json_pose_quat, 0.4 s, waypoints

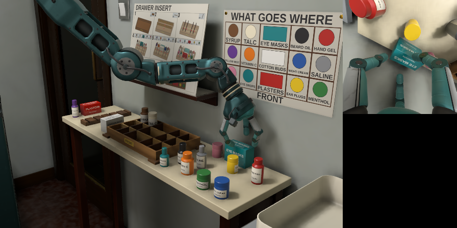R 612 -279 911, 28 7 -96, -23 97 1, 64, tips 0 -40 152, 35 20 153, -35 20 153. Base. Camera -54 -1131 1335, 41 86 -31, 90 -44 -1
{"arm": {"position": [0.612, -0.279, 0.911], "rotation": [0.145, -0.114, 0.983, 0.020], "gripper": 0.064, "thumb": [0.000, -0.040, 0.152], "index": [0.035, 0.020, 0.153], "middle": [-0.035, 0.020, 0.153]}, "base": [0.000, 0.000, 0.000]}

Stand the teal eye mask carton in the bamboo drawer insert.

{"arm": {"position": [0.612, -0.279, 0.877], "rotation": [0.146, -0.115, 0.982, 0.020], "gripper": 0.063, "thumb": [0.000, -0.039, 0.152], "index": [0.035, 0.020, 0.152]}}
